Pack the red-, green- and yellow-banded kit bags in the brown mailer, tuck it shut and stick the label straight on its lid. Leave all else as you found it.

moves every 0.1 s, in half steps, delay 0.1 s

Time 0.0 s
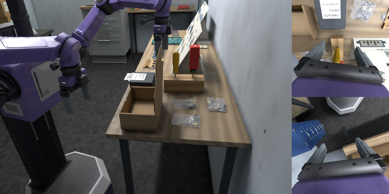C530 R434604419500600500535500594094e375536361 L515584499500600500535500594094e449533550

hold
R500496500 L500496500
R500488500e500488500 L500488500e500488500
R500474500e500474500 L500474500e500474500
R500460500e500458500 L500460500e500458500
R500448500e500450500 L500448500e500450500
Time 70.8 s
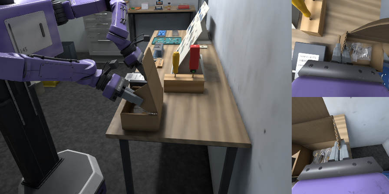C530 R492600415586549487486500401006e397537363 L499600463558581491484500401007e459531548

R483528502494504453500 L483528502491498454500
R484528500491500454500 L485528503494502453500
R487528500490498456500 L486526501493502455500
R491520500494498469500 L490518501495502468500
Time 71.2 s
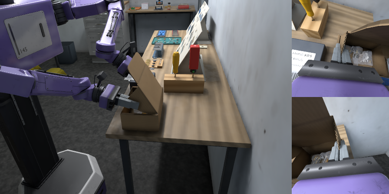C530 R489604416596523483482502402006e399546365 L496604464578562489487499401007e460532544

L493510501
R498502499498500495500
hold
R500500500
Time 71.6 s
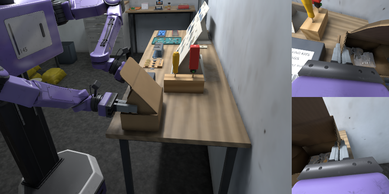C530 R488607416598509484484502401006e400551367 L495607464585550487486499401007e460533540

hold
hold
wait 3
L500500500500500500516
hold
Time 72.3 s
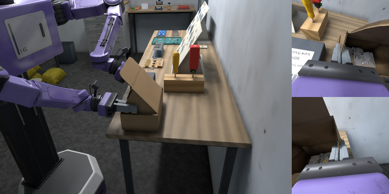C530 R488607416598509484484501401006e400551367 L495607464586550487486499401011e460533540

hold
L479498505501498507500
L447496510503496520500
L414492515504492530500
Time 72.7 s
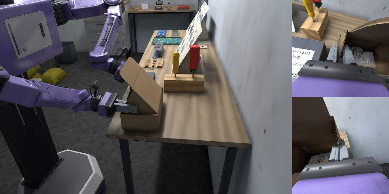C530 R488607416598509484484501401006e400551367 L493607464585552488486499401023e460533540

L401490519506492535500
L422468530505490523500
L460432549502488501493
L495400552500494491500
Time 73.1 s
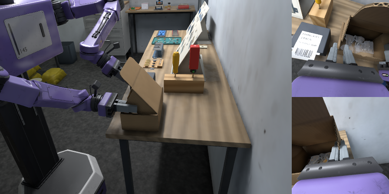C530 R488607416598509484484501401006e400551367 L480605467575565492491500400023e460530542

L511380538500506496500
L516374516502518508494
L516372500504526518500
L513378480505532521497
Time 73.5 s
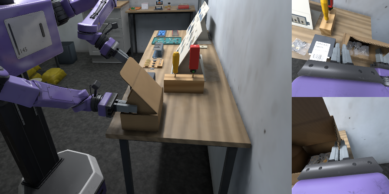C530 R488607416598509484484501401006e400551367 L480586474576564492489500401009e455520555

L510386460504538518500
L503418427501542510497
L497460396497546501500
L494500374493546492500
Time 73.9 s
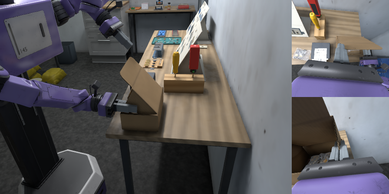C530 R488607416598509484484501401006e400551367 L481565466565572476465500406000e450516563

L492524368492546486500
L497548393489540483500
L501572435488532480500
L494590469486520479500
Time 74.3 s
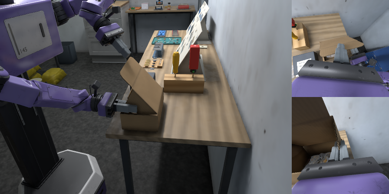C530 R488607416598509484484501401006e400551367 L481569445562566457442500418000e455519552

L477596483484510480500e518568487
L475594484479504475500
L486592483477500471500
L508584486473500470500
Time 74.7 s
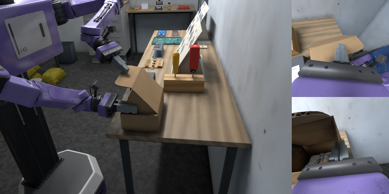C530 R488607416598508483483501401006e401552367 L479582442566554448437501422000e458529550

L524576493472500469500
L530568498473502470500
L529566502478502474500
L521554503484500482500
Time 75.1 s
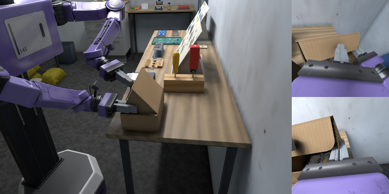C530 R488607416598508484483501401006e400552367 L482594440574532441437500422000e460542547

L511534501491500491500
L493498501503500504500
L470462502515500519500
L458438502522500530500
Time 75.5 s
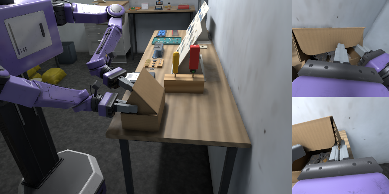C530 R488607416598509484483501401006e401551367 L484600440576524439437501422000e460548546

L454430505528500536540
L474430511533498541540
L501422519538492548540
L534424521536484551540
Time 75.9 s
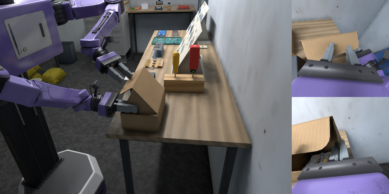C530 R488607416598509483483501401006e401551367 L478588441568549446438501422049e460535548

L556434519532472554540
L575464513527464551516
L589498508524458547500
L595538506519460540500
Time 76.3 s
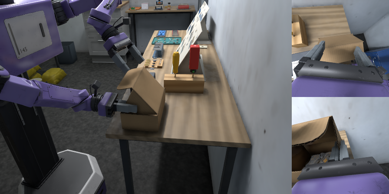C530 R488607416598509483483501401006e401551367 L488578445556577468452499413094e458522546

L594570503513464530500
L590594501509468521500
L589604500507470517500
L582606499504474514500
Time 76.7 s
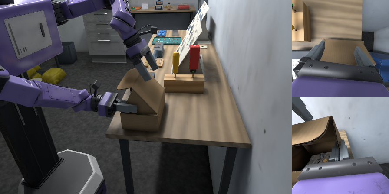C530 R488607416598509483483501401006e401551367 L505590445545588486472499404094e460526534

L573602499503478511500
L557596499502484508500
R500500500500500500516 L542590498
L526568498
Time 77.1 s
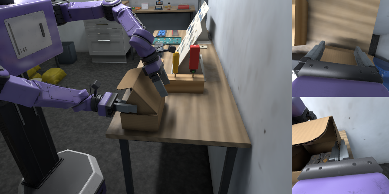C530 R488607416598509483483501401008e400551367 L517607444539592493484500401094e460537523

R500500500 L512540500
R478498502500502504500
R443494508502504513500 L499506502
R414490512503508520500
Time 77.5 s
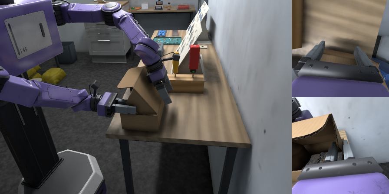C530 R487607416598509483483501401022e400551367 L519613444539592494484500401094e460542519

R401490514504510523500
R419492511502508517500
R451496505
R483498502
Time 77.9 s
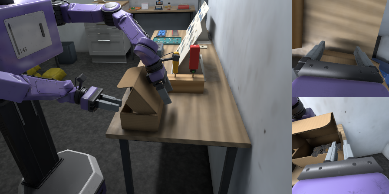C530 R472605418595521479478501402022e397548363 L519613444539592494484500401094e460542519

hold
hold
R501482473505508521500
R500460450509512541493
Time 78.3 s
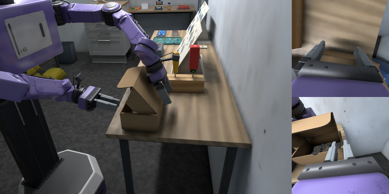C530 R470605418595522478478500403022e397547363 L519613444539592494484500401094e460542519

R501430444512506554500 L495504502499500497500
R500412462512492554494 L487506502
R505396482510478549500 L483508502500500496500
R508390502508466543497e428442470 L483508502498500495500
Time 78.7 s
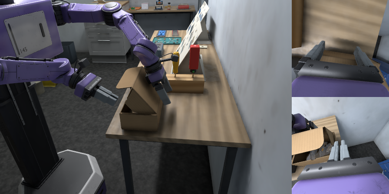C530 R470596410585547477475499403008e386537355 L519614444540592494485500401094e460542520

R513406539507458533500
R513434576505452523500
R518470610504450514500
R519498624502452505500
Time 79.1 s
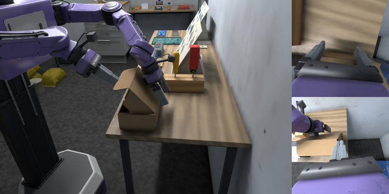C530 R472579415576565498498499400001e379528352 L516614445541591493485500401094e460542522

R517522628501456498500
R514536621502458492500
R508554593505466482500
R504568564509476475500
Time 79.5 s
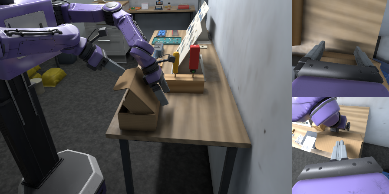C530 R475581439573565521528500404001e389528358 L516615445541591493485500401094e460542522

R502570533514486466500
R503558515516494463500
R505548503518498459500
R509542500518500459500
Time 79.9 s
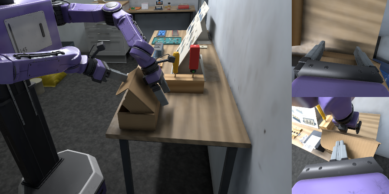C530 R476591445582548532536500407001e391541358 L516615445542591493485500401094e460542522

R511544497517500461500
R512548495515500465500
R508552493511502472500
R504554493509502480500 L500500500501500498500
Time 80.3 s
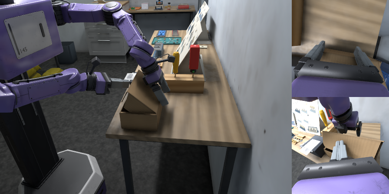C530 R478596445589528535537500407000e386559357 L516615445542591493484500401094e460542522

R500550496505502487500 L500500500500500488500
R496544498 L497500501498500478500
R496538500e496520507 L497498501496500470500e503500520
R495530502502500501500e493520505 L498498499493500467500
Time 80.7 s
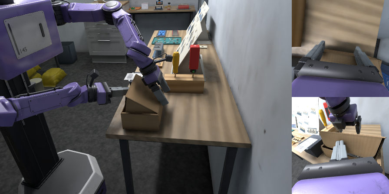C530 R479604444592517536536499407000e382569359 L517614445547588493484501401094e460541523

R493524501e491516504 L500498500493500467500
R490516501 L500500500495500468500
R485508503 L500500500495500468500
R481500501500504504500 L500500500495500468500
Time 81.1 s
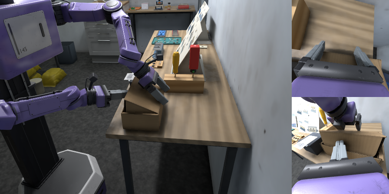C530 R477607444592517536536500407000e381571359 L517613445566574490485500401094e461541525

R479488489496512520500 L498498499495500468500
R481476472488518539500 L498498499494502469500
R484470455480514553500 L498498499495502477500
R487470445476500557500 L498498499497502489500
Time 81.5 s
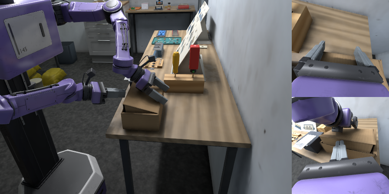C530 R474606442592526530531501405001e381567358 L517612445577562488485500401094e461541525

R490472440478484554500 L497484501502500508500
R495472438480470549500 L496466500505500523500
R499472436484466542500 L477456497505500528500
R502472433485464535500 L448460495503500524500
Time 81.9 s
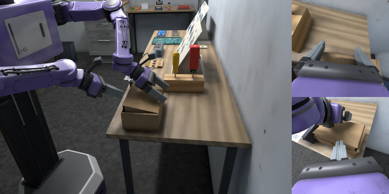C530 R472601431574560530539498408001e382545352 L516608444575565488484500401094e461539526

R504474429486466531500e484412500 L422468492502500517500
R506476417486464526500e480446498 L405470491502500513500
R509480405488462523500e479484493 L392472489502500513500
R507484395488458518500 L384478487500500512500
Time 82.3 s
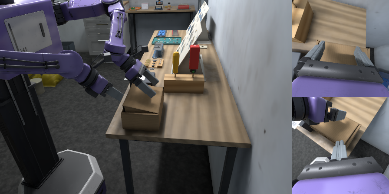C530 R473597418555575537558498418001e378529352 L503603443568572489484500401094e460533527

R508486393489456517500 L382490486501498510500
R505490421492466511500 L412518491502500508500
R504494459 L448550495
R501498489 L482564499501500503500
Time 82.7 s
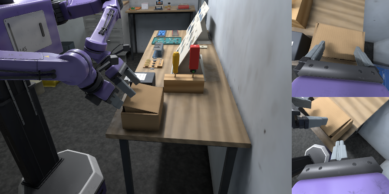C530 R474594401539581543575500433001e376530350 L485602441564576490484500401094e460528525

L496556500
L499534502
L500516500
L500506500
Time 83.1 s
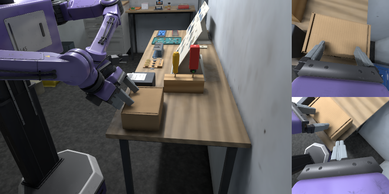C530 R474594401538582543575500434001e376530351 L484610441564577490484500401094e460533522

hold
hold
hold
L500468500500500500493
L500438500
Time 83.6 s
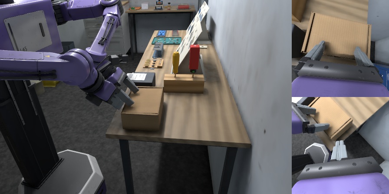C530 R474594401538582543575500434001e376530351 L484611441563577490484500401093e460534522

L500436500500500500493
hold
L499490502500500500493
L502500501
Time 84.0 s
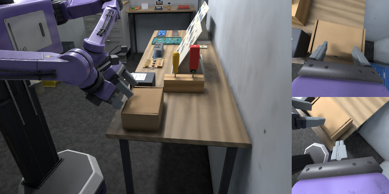C530 R474594401538582543575500434001e376530351 L483602441563577490484500401073e459529524

L502500501500500500493
hold
L500500500500500500493
hold
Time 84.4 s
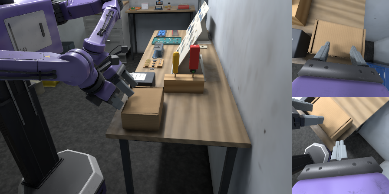C530 R474594401538582543575500434001e376530351 L484602441563577490484500401066e459529524

L500500500500500500493
L500500500
L500500500500500500493
hold
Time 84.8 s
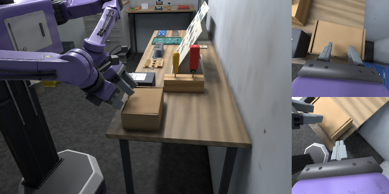C530 R474594401538582543575500434001e376530351 L484602441563577490484500401045e459529524

B499500501
B493500511
B481500529
R498498504 L497498505 B471499545
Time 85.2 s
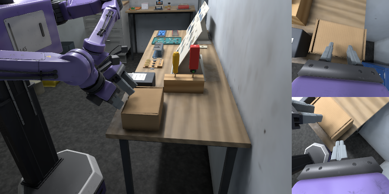C530 R475594403537582544576500436001e376530351 L483603443563577491486500401045e458529525

R495494509 B467498551
B473499542
B485500522
R505506491
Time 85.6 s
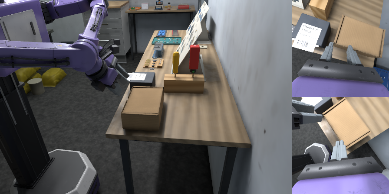C530 R471593424531582548584499446001e382530358 L474602465565576498498499400045e440529542

L508506489
hold
hold
hold
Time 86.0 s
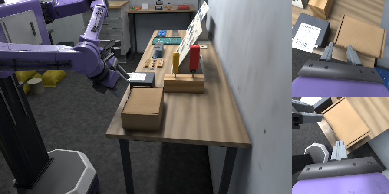C530 R472595422531582548584500446001e382530359 L475603463564577499498500400045e439529542

R497498501
hold
hold
hold
